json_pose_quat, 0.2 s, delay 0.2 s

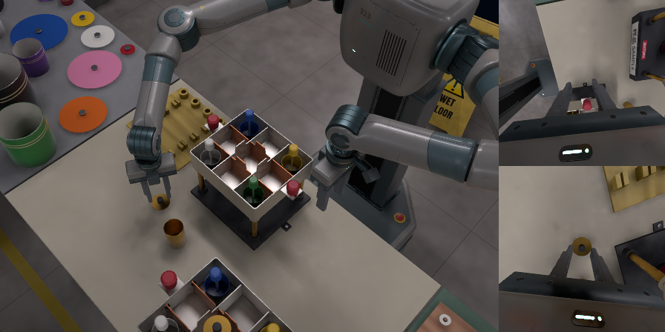R 729 -250 848, 0 0 -100, -87 50 0, 43. L 518 181 1099, 0 0 -100, 100 -1 0, 50. Base. Camera 1089 481 2111, -40 -40 -82, -71 70 1
{"right": {"position": [0.729, -0.250, 0.848], "rotation": [0.000, 0.502, -0.865, -0.002], "gripper": 0.043}, "left": {"position": [0.518, 0.181, 1.099], "rotation": [0.002, -0.710, -0.704, 0.001], "gripper": 0.050}, "base": [0.000, 0.000, 0.000]}

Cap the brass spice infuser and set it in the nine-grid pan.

{"right": {"position": [0.729, -0.250, 0.823]}, "left": {"position": [0.519, 0.180, 1.099]}}
